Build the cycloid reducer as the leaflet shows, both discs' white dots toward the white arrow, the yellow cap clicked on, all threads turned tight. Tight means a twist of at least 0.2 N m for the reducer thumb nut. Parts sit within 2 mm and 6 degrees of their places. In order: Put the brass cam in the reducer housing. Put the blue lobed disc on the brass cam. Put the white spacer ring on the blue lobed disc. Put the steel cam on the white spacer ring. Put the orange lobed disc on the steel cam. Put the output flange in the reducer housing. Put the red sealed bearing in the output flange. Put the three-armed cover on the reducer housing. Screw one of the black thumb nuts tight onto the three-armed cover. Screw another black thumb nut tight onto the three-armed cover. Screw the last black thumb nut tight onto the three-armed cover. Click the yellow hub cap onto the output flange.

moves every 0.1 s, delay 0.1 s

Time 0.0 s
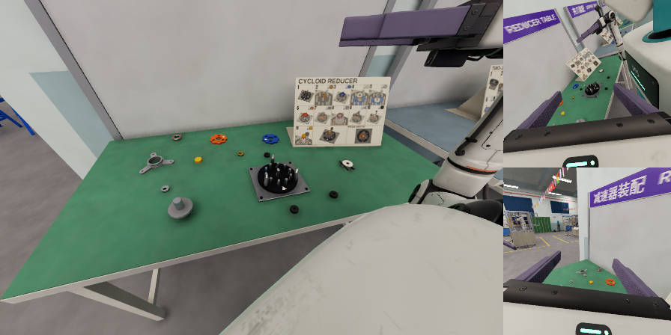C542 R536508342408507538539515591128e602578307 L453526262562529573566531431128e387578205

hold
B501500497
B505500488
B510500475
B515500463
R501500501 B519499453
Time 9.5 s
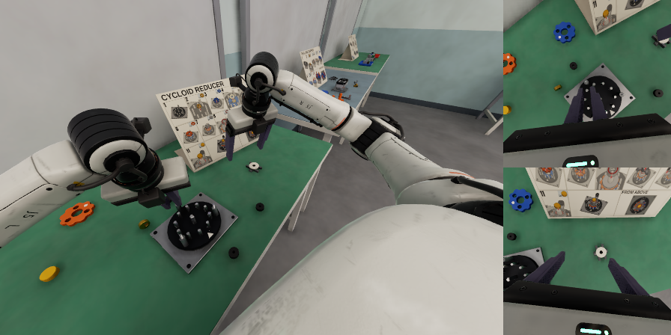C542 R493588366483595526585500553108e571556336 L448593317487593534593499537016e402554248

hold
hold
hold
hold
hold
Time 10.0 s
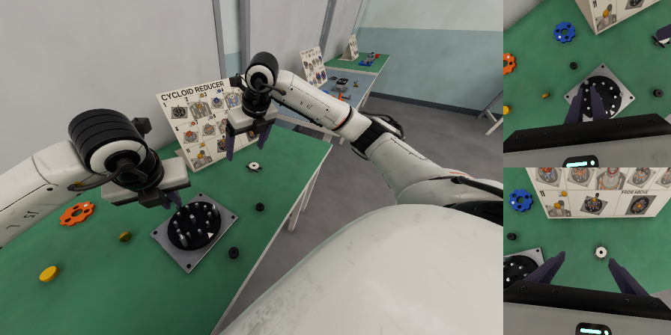C542 R493588366483595526585500553108e571556336 L448593317487593534593500537016e402554248

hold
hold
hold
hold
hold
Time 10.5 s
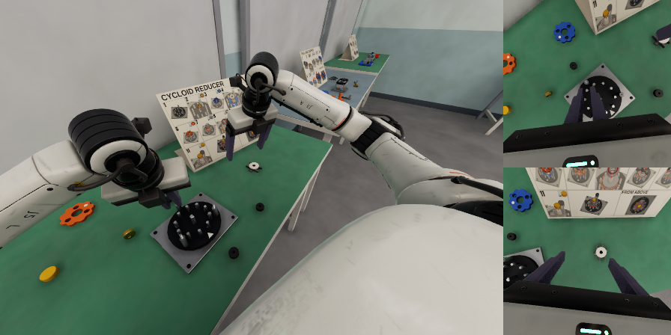C542 R493588366483595526585500553108e571556336 L448593317487593534593500537016e402554248

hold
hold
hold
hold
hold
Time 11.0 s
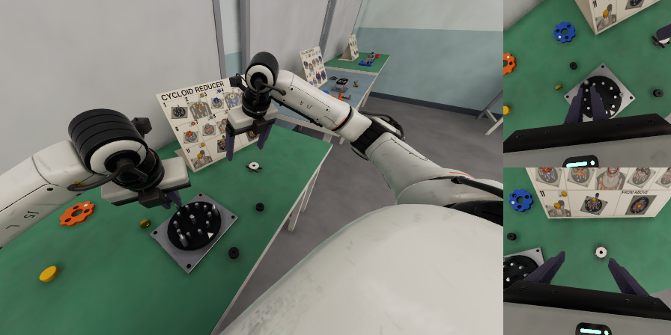C542 R493588366483595526585500553108e571556336 L448593317487593534593500537016e402554248

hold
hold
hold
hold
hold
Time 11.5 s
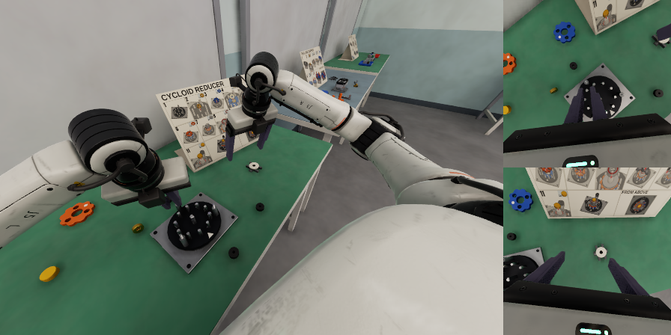C542 R493588366483595526585500553108e571556336 L448593317487593534593500537016e402554248

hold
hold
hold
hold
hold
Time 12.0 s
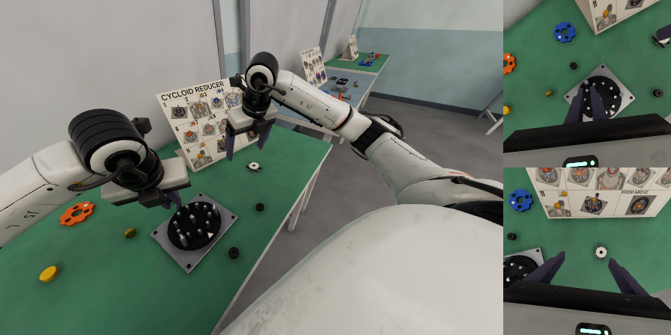C542 R493588366483595526585500553108e571556336 L448593317487593534593500537016e402554248

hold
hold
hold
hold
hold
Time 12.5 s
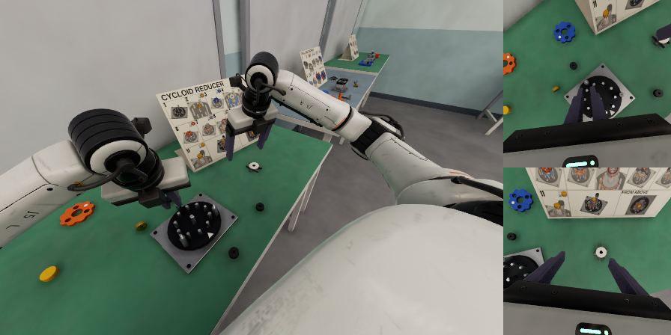C542 R493588366483595526585500553108e571556336 L448593317487593534593500537016e402554248

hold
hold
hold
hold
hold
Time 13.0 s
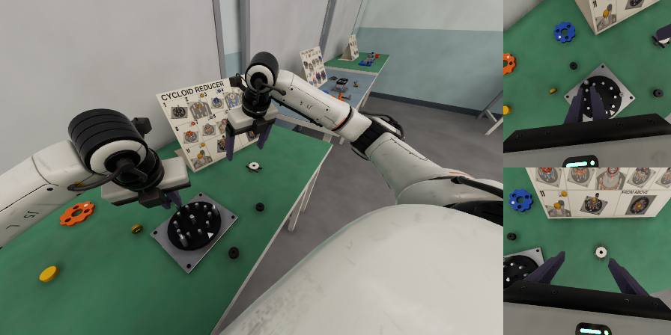C542 R493588366483595526585500553108e571556336 L448593317487593534593500537016e402554248

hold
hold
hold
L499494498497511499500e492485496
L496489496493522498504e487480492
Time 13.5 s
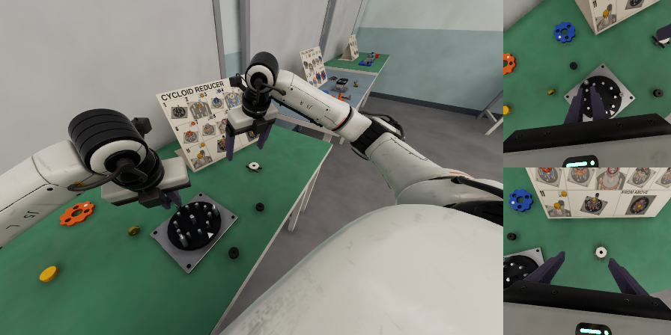C542 R493588366483595526585500553108e571556336 L448593317488593534594500534016e402554248

L492490495491528498500e489485492
L490495493490531498509
L488498493489532499500
L488500492489532501514
L487502492490532503500e500488501
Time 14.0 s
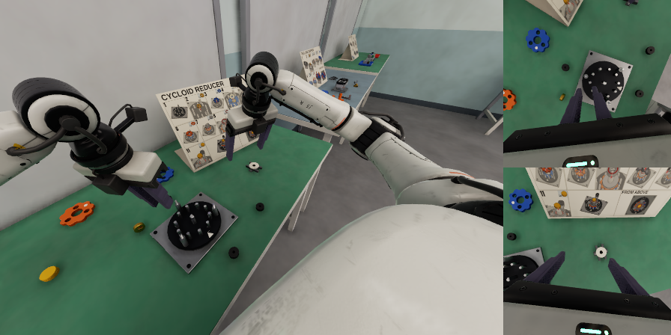C542 R493588366483595526585500553108e571556336 L443589314505598518598499480030e397547244

L486503492490532504505e502484503
L485503492490531505500e503481505
Re500501500 L485503493491531506505e505479505
L484504494492532507500e506477505
L484504494493532508506e505483503
